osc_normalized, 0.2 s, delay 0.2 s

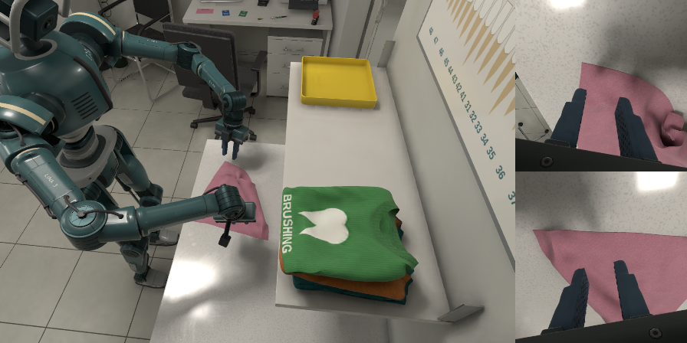R 576 -254 993, 6 29 -95, -100 -4 -7, 28. L 507 27 973, -12 -24 -96, 91 -42 -1, 31. Base. Camera 663 -710 1813, -5 62 -78, 100 7 0

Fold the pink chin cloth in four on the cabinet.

[-0.188, 0.053, -0.002, -0.032, 0.023, -0.085, 0.44, -0.010, -0.010, -0.019, 0.022, -0.012, -0.002, 0.43, 0.000, 0.000, 0.000]
